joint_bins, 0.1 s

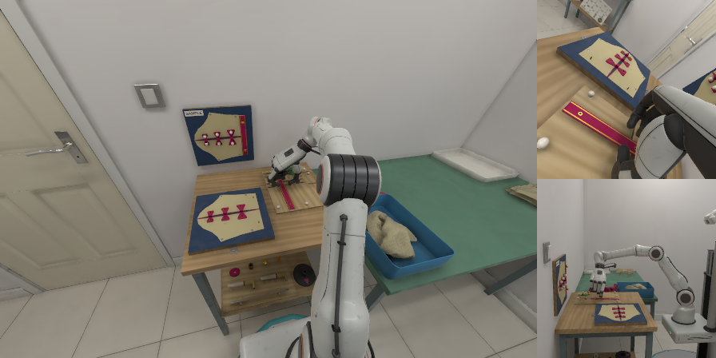R joints 21 30 72 1 108 -150, 640 -87 33, 6 0 -100, 2 100 0, 20, tips 24 37 154, 24 96 156, 9 62 105, -14 57 94, -30 56 84. Torso joints 271. Base. Head -14 37. Camera 27 135 553, 78 -19 -60, -24 -97 0

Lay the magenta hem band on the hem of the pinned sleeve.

128 128 130 129 126 128 38 128 128 128 128 128 128 128 128 128 128 128 128 128 128 128 128 128 128 128 128 128
